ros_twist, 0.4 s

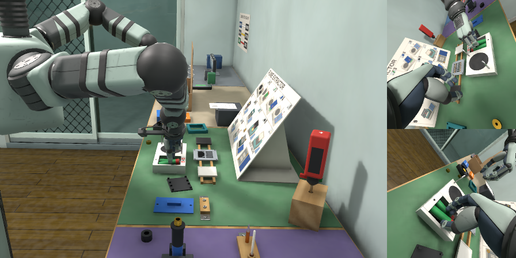R 414 -159 41, 1 0 -100, 51 86 0, 22, tips 13 23 104, 20 57 105, 6 58 104, -8 35 47. L 528 11 126, 0 0 -100, -20 98 0, 20, tips 12 -23 105, 20 -55 106, 5 -56 105, -9 -34 56. Base. Camera -9 -966 495, 49 79 -36, 85 -52 3

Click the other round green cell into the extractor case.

right_twist: {linear: {x: -0.002, y: 0.001, z: 0.014}, angular: {x: 0.00, y: 0.01, z: -0.03}}
right_gripper: {position: 0.025}
right_thumb: {thumb_x: 0.000, thumb_y: 0.003, thumb_z: -0.001}
right_index: {index_x: 0.000, index_y: 0.000, index_z: 0.000}
right_middle: {middle_x: 0.000, middle_y: 0.000, middle_z: 0.001}
right_ring: {ring_x: 0.000, ring_y: -0.002, ring_z: 0.010}
left_twist: {linear: {x: 0.000, y: 0.000, z: 0.000}, angular: {x: 0.00, y: 0.00, z: 0.00}}
left_gripper: {position: 0.020}
left_thumb: {thumb_x: 0.000, thumb_y: 0.000, thumb_z: 0.000}
left_index: {index_x: 0.000, index_y: 0.000, index_z: 0.000}
left_middle: {middle_x: 0.000, middle_y: 0.000, middle_z: 0.000}
left_ring: {ring_x: 0.000, ring_y: 0.000, ring_z: 0.000}
cmd_vel: {linear: {x: 0.000, y: 0.000}, angular: {z: 0.000}}
